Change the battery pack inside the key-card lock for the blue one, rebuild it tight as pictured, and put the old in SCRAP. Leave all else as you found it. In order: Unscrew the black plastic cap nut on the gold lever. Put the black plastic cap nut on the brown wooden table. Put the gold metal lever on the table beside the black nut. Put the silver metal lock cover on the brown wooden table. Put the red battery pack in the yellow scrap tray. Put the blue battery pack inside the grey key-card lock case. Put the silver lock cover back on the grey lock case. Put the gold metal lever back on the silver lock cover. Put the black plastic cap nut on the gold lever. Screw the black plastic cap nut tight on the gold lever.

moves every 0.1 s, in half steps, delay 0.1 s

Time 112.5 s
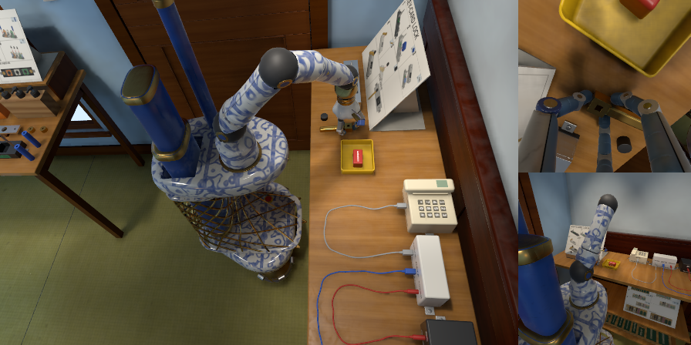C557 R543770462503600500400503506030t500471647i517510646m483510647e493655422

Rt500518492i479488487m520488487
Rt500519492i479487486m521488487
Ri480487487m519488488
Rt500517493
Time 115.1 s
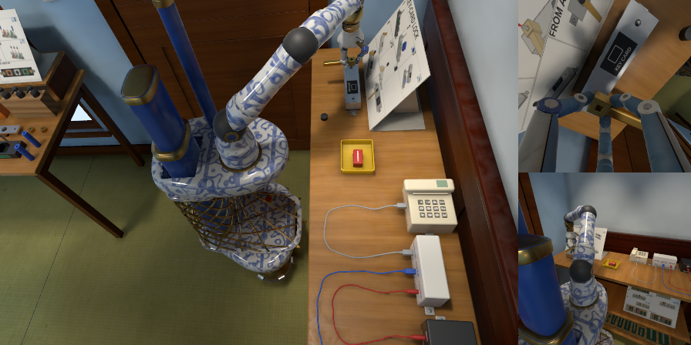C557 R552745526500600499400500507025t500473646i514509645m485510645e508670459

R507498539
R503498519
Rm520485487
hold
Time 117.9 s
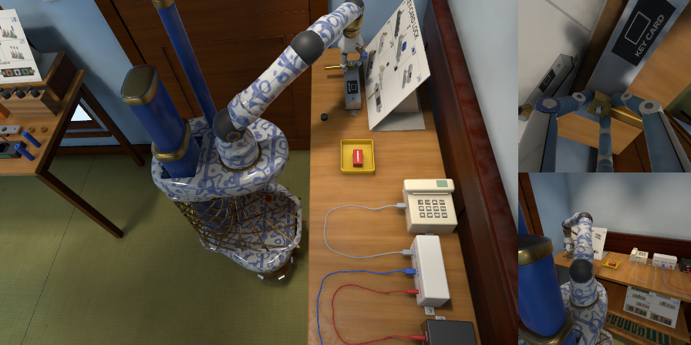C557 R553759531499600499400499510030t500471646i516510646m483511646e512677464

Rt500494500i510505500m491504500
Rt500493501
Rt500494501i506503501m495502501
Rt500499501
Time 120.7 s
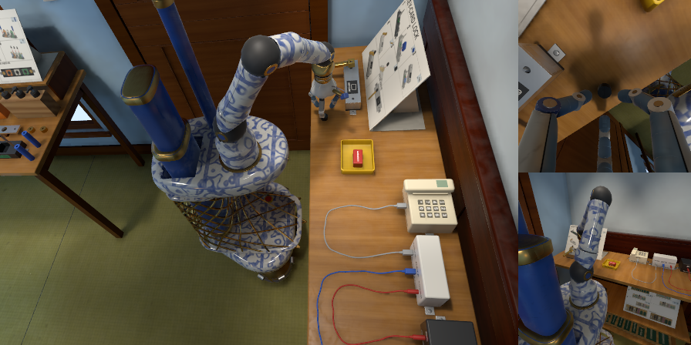C557 R524762478500600500404500471044t500470647i527515646m474515647e485649427

hold
hold
hold
hold
hold
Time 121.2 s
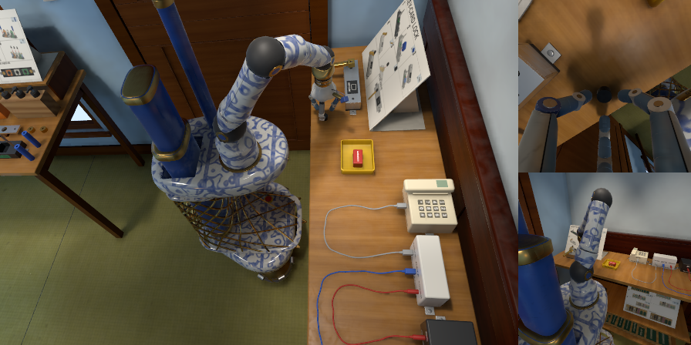C557 R524763478500600500404500471044t500470647i527515646m474515647e486649427

hold
R500512500
R500524500
R500526500
R500524500
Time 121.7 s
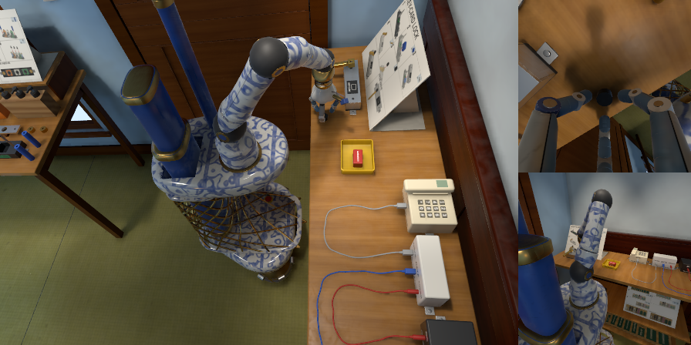C557 R524767479500600500404500471044t500470647i527515646m474515647e489651428

R500520500
R500516500
R500508500
hold
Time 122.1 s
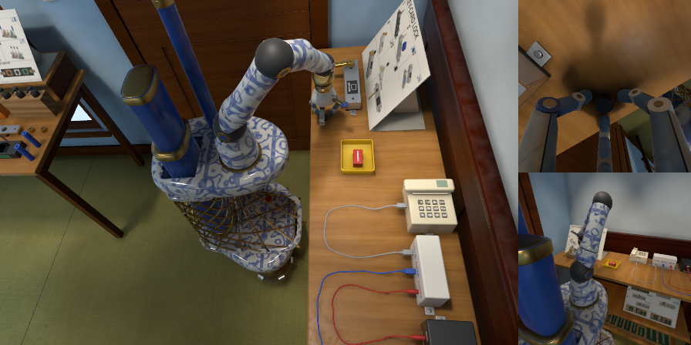C557 R524770479500600500404500471044t500470647i527515646m474515647e491652428

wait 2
Rt500505500i497498501m505497500
hold
Rt500505500i496498500m505497499
Rt500505500i495497500m506497500
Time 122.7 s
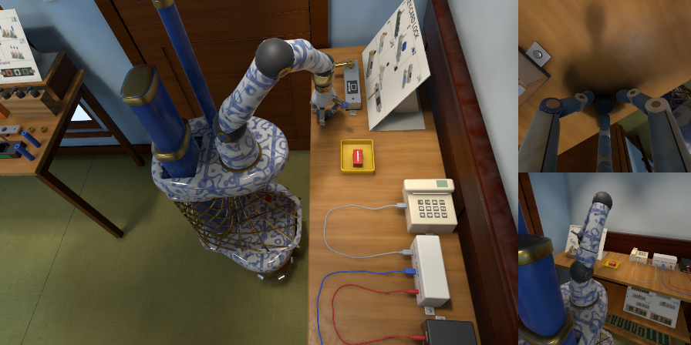C557 R524770479500600500404500471035t500476647i523514647m479512647e491652428

Rt500505500i495497500m505497500
Rt500505500i495497500m505497500
Rt500505500i495497500m505497500
Rt500501500i495497500m501499500
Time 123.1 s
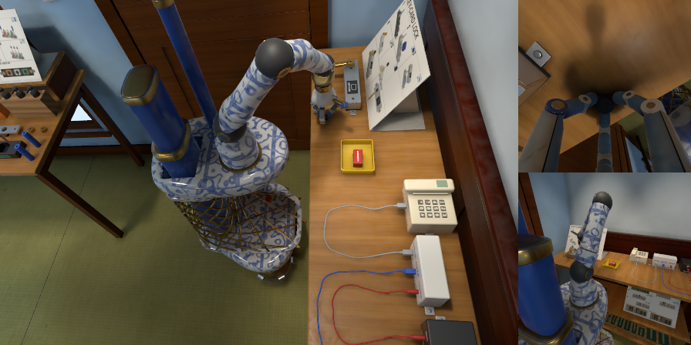C557 R524770479500600500404500471025t500480647i519511647m483510648e491652428

Rt500504498i495497498m505497497
Rt500511495i487492493m514491492
Rt500515493i483490490m519489489
hold
hold
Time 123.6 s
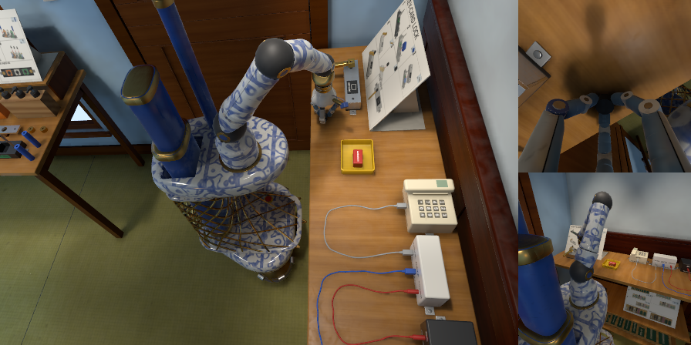C557 R524770479500600500404500471022t500481646i517509646m484509646e491652428

hold
R500480500
R500456500
R499436498
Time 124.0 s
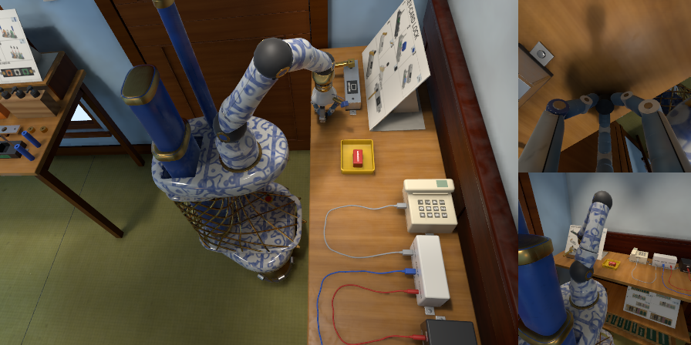C557 R524764479500600500404500471022t500481646i517509646m484509646e488650428

R501426502500498500500t500516492i482490489m519488488
R508422512501496502500t500517491i479489487m522487486
R517426525501492502500t500519490i477488486m524486485
R530446549498484501500
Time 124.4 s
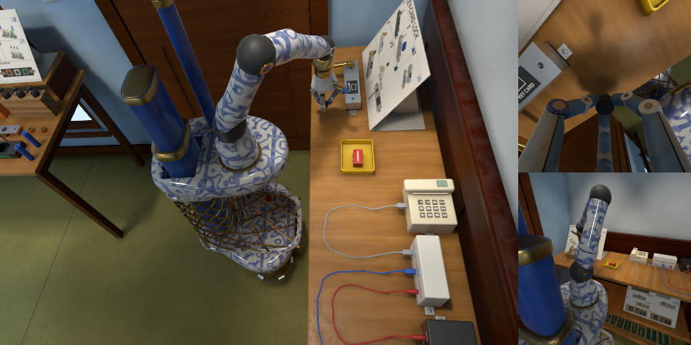C557 R526750481500600501405501468021t500482646i516510646m484509646e480646427

R543466572498478501500i478487486
R553486587500474500500
R555496593500472500500
R555500598500470500500
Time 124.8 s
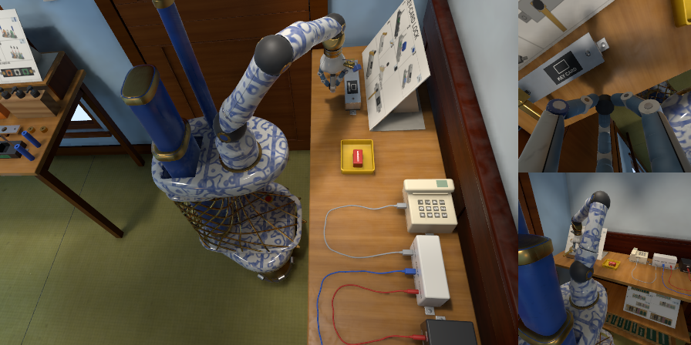C557 R537745501499600500414499449021t500482646i516509646m484509646e496655433

R558502598502470499500
R557502597502470499500
R555500593501470497500
R550502582501474497500
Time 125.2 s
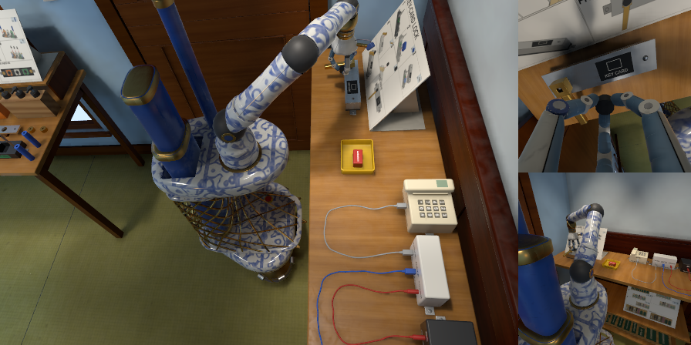C557 R549745521499600499427499432021t500482646i516509646m484509646e509668449

R542502570502478496500
R532500551502484496500
R520500534501490497500
R509500518t500516492i481489489m521488488
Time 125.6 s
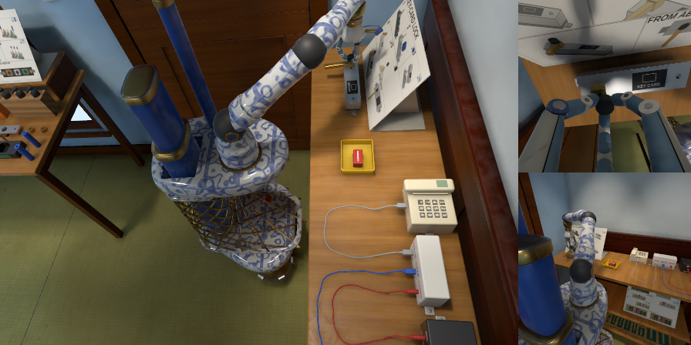C557 R554745530499600500434499425021t500482646i516509646m484509646e513677460

R504500507502498499500t500514493i483490490m519489489
Rt500513494i485491492m517490491
hold
hold
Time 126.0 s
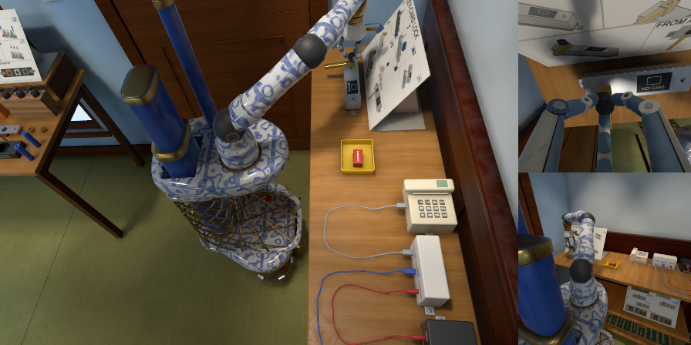C557 R555746531500600500435500424021t500482646i516510646m484509646e513678461

hold
hold
R501510502500492500500
R499520503500484500500
R499524503500486500500
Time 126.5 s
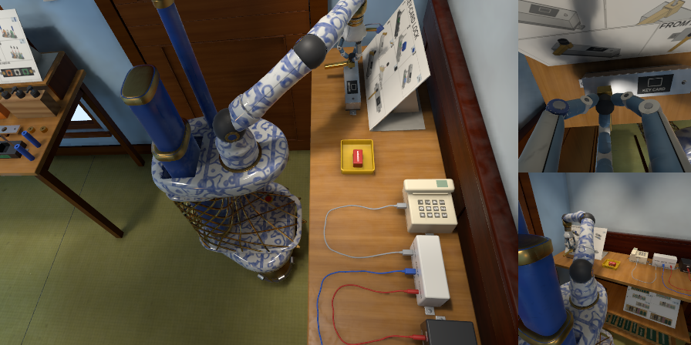C557 R555748531500600500440500420021t500482646i516510646m484509646e514679461

R500524500
R500522500
R500518500
hold
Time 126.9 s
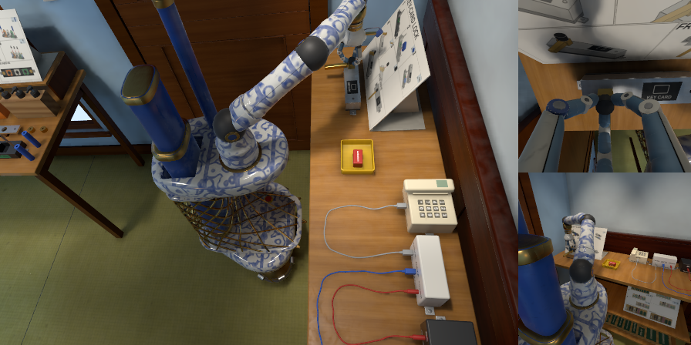C557 R555752531500600500441500419021t500482646i516510646m484509646e515680461

hold
R500502500
hold
R500502500500504500500t499515493i482489490m520488489
R500502500500524500500t499517492i480488488m522487487
R500502500500550500500t499519491i478487486m524485485
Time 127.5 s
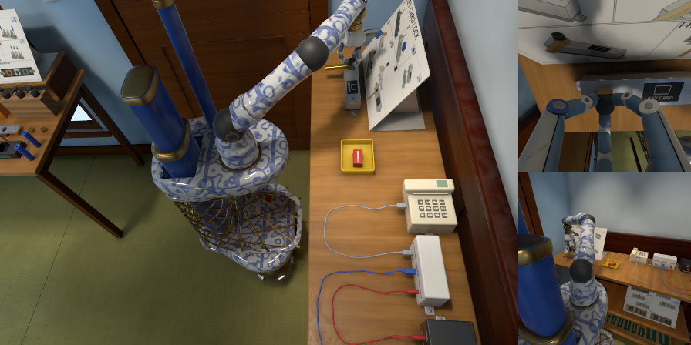C557 R555752531500600500436500423021t500482646i517509646m484509646e515680461

R500502500500582500500
R500502500500606500500i477488486m523485485
R501502502500618500500t499518490
R501500502500620500500e489490512
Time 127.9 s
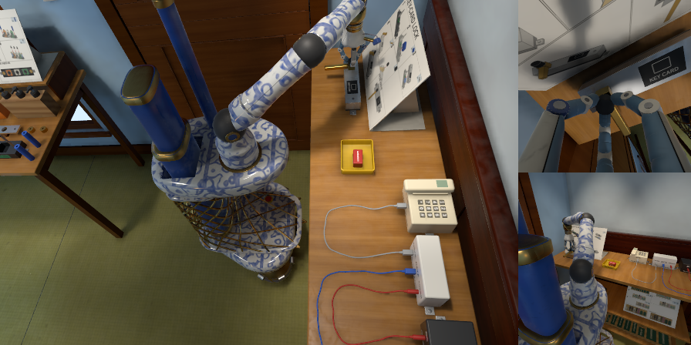C557 R555753531500600501401500483021t500482646i517509646m485509646e512677463

R501500502501622502500
R501500502501622502500
R501500502498620501500
R501500502498620501500
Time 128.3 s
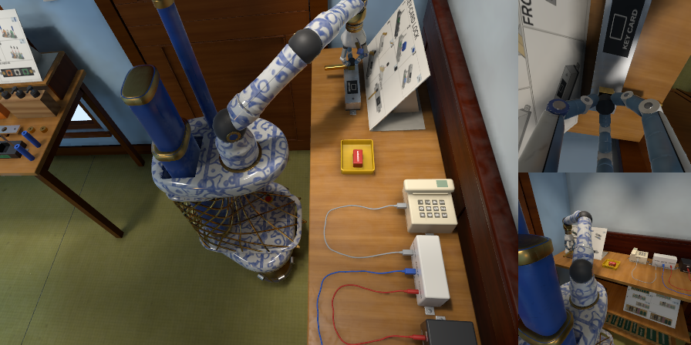C557 R555753531500600500424500565021t500482646i517509646m485509646e509675466

R501500502500620500500
R501500502500620500500
R501500502501620502500
R501500502500620500500
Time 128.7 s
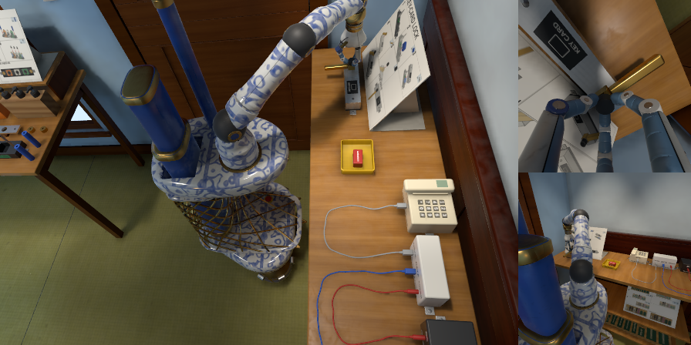C557 R555753531500600500502500600021t500481646i517508646m485509646e506672469

R501500502500620500500i476490486m521485486
R501500502500620500500
R501500502502620499500
R501500502502620499500
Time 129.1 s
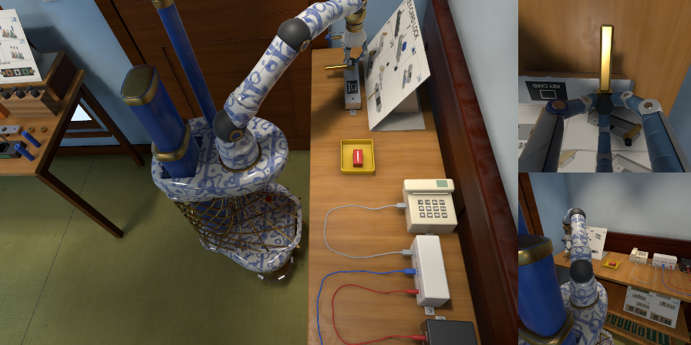C557 R555753531500600500578500563021t500481646i516509646m484508646e502670473

R501500502500620500500
R501500502501620502500
R501500502502620499500
R501500502502620499500i479488487m523487485
